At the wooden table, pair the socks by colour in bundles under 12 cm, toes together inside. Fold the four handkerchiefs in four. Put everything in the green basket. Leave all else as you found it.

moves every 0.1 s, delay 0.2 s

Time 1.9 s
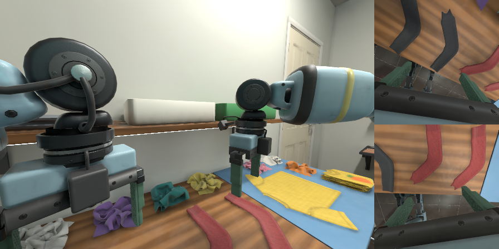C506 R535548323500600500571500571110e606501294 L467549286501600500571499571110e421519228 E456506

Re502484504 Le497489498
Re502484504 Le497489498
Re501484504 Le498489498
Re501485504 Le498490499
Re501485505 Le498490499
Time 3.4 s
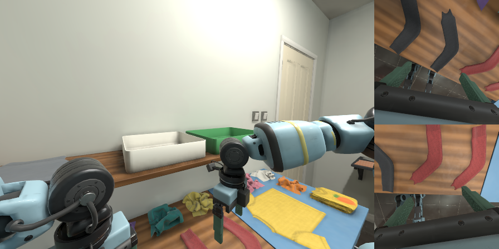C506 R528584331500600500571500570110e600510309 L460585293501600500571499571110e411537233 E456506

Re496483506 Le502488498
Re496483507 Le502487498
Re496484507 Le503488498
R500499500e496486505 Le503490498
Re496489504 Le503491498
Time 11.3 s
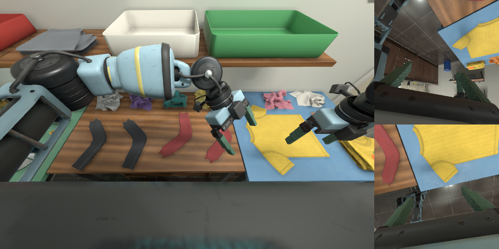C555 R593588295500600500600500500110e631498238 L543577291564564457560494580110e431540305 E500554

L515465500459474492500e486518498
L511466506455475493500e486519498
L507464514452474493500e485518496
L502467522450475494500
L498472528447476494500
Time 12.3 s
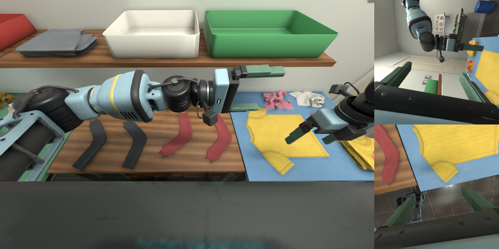C555 R593588296500600500600500500110e631498238 L545548312599490505510599493110e414559300 E500554

L472522537444480492500
L469532533444479492500e485516490
L466539526446478492500e485514490
L464545519448477492500e485514489
L462548511450476492500e486513488
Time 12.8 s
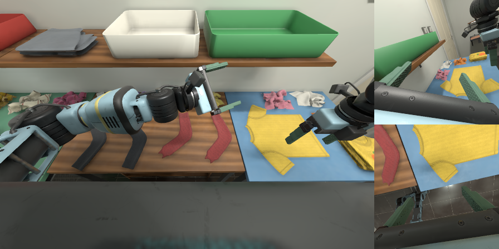C555 R593588295500600500600500500110e631498238 L529562331587507548542541419110e405568295 E500554

L462551502452476494500e486512488
L460552494454475495500e487511488
L460551487458475497500e487510488
L460549481461475499500e488509488
L460545475463475500500e488508489
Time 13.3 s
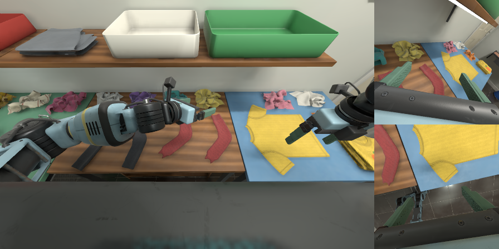C555 R593588296500600500600500500110e631498238 L508589331564550559577466446110e397575288 E500554

L461540471466476502500e489507489
L463535468470477504500e490507489
L463530466472477505500e491505490
L465527465475479506500
L466522465478481507500
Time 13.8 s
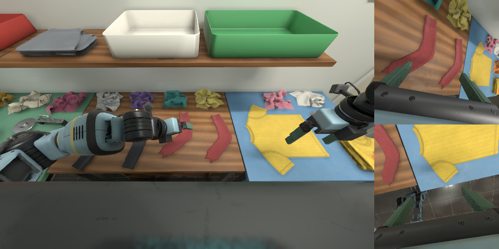C555 R593588296500600500600500500110e631498238 L486611314537584539589455512110e391579281 E500554

L468517467480482508500
L471513469483484509500
L474509472486486509500
L476507475488488508500
L479505478490490507500
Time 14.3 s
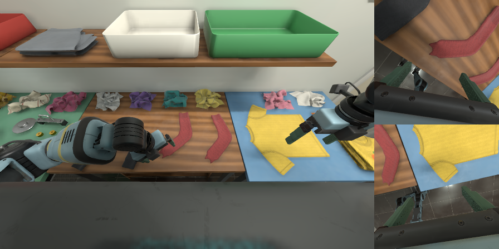C555 R593588296500600500600500500110e631498238 L469620297514598515583480552110e386581276 E500554

L483503481492492506500
L486502484493493506500
L489501489494495505500
L492501493496497503500
L496500496498498502500
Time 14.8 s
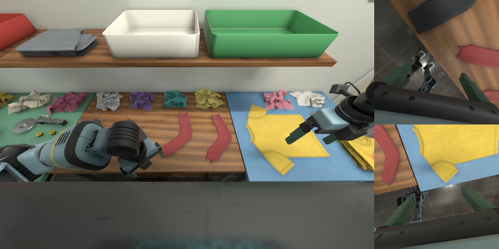C555 R593588296500600500600500500110e631498238 L460621287501600501575498566110e384582274 E500554

hold
L500500500
hold
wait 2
R501501500
R503501500500500501500
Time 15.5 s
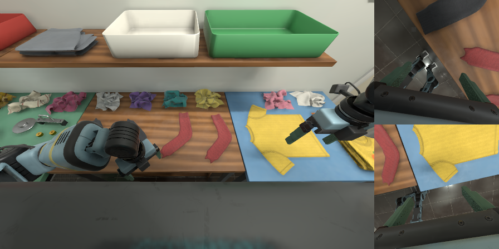C555 R593588296500600500600500500110e631498238 L459621286500600500574501567110e384582274 E500554

R505502500
R507503500501501501500e508511493
R508504499501501502500e511516490
R509506499501501503500e511518489
R510508499501501503500e511520490
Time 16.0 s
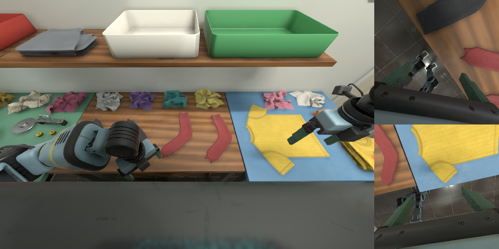C555 R596589295498600501600502500110e634502235 L459621286500600500574500567110e384582274 E500554

R509509499500500503500e512524490
R508511499500500504500e512527490
R507515498500500504500e512532490
R504516499500499505500e512535490
R500520499500497505500e510538494
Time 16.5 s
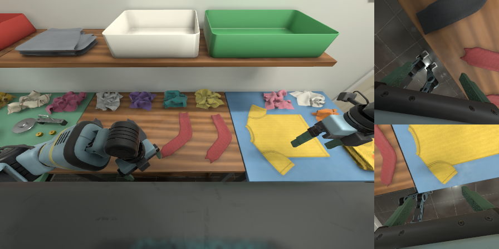C555 R601595295491600502600509499110e641516229 L459621286500600500574500567110e384582274 E500554

R497522500500496505500e508541496
R493524502499495506500e506544500
R487525503499494506500
R482525505499492506500e499547507
R476525506500490506500 Le500502499
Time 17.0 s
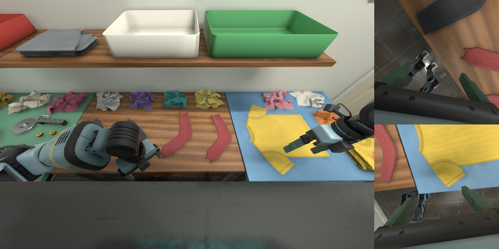C555 R598607296479598499598521507110e644540228 L459622286500600500574500567110e384582274 E500554

R470525509500488506500
R465526509499487505500e488547524
R462519512501486504500e485539527
R458517512501484504500e481538530
R454515512501483503500e477535533
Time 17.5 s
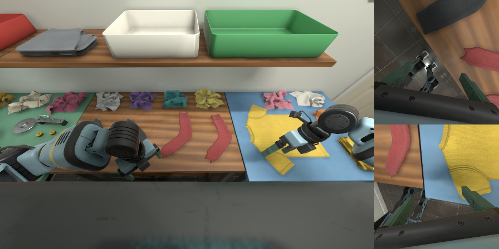C555 R582620300470595493591530529110e639565239 L459621286500600500574501567110e384582273 E500554

R453511512502482502500e474530536
R451507512503481501500e471526537
R451505511503480500500e469521538
R453501511504480499500e468514538
R454499510505481498500e467510536
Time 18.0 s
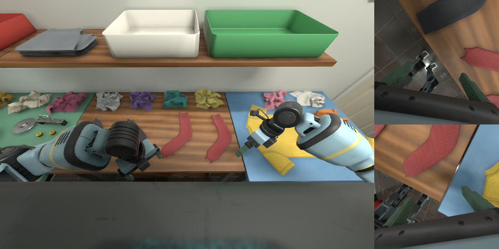C555 R556625307471595486574531560110e624581259 L459621286500600500574501567110e384582273 E500554

R455496508505481497500e466507535
R458494507505482496500e466503533
R462493506506483495500e467499530
R465492505507483495500e468496527
R468492504506484495500e470495524
